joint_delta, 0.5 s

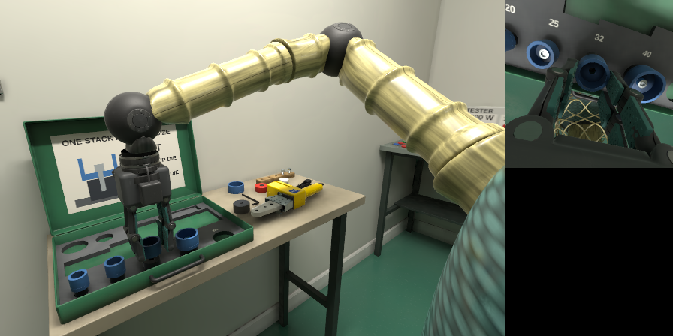R joints 128 29 63 113 -61 -72 87, 625 -12 873, 1 1 -100, -25 -97 -1, 39. Torso joints 406. Base. Camera 202 214 1142, 59 -76 -28, -79 -61 -2

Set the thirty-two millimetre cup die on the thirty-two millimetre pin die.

R496498493503494511502490 B500500500
